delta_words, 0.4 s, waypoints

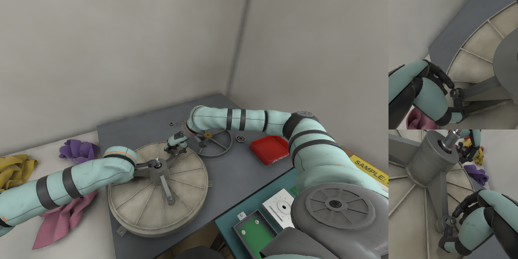R -50 494 386, 2 100 0, -100 2 -5, 11, tips 14 23 91, 15 56 91, 6 36 62. L -210 492 293, 0 100 -1, 55 -1 -83, 11, tips 14 -23 91, 15 -56 92, 6 -36 61. Base. Head -30 38. Camera 560, 3 68 73, 100 -4 0

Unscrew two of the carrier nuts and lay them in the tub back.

R right 1 up 1 near 1 cw 50 tipleft 1 open 1i500500500m500500500 L away 2 cw 51 close 1t500500500i500500500m500500500 B500500500 E499500
